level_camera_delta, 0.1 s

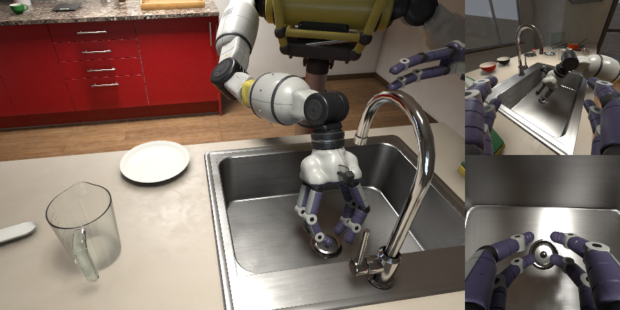R 267 707 596, 10 89 -45, -98 1 -20, 36, tips 29 -31 235, 29 30 234, -29 30 234, -29 -31 234. L 541 394 810, -76 25 -60, -62 -1 78, 202, tips 29 117 235, 29 -117 234, -29 -117 234, -29 117 234. Camera 1454, 0 60 80, 100 1 0

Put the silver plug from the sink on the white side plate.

R501512493499500500496t500504500i500497500m500497500r500503500 L500500500500500500500
